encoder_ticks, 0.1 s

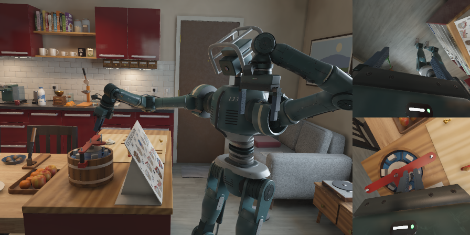R joints 78 50 -60 81 -125 101 69, 581 -407 244, 27 -30 -91, -75 -66 0, 14. L joints 155 67 -117 108 -56 115 -137, 323 339 424, 0 0 -100, 0 -100 0, 110. Torso joints 481. Base. Camera 987 837 564, -57 -80 -20, -82 58 3
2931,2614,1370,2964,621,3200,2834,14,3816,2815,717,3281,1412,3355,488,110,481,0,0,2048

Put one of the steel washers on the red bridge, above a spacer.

2968,2511,1351,2878,593,3209,2847,0,3816,2815,717,3280,1412,3355,488,110,481,0,0,2048
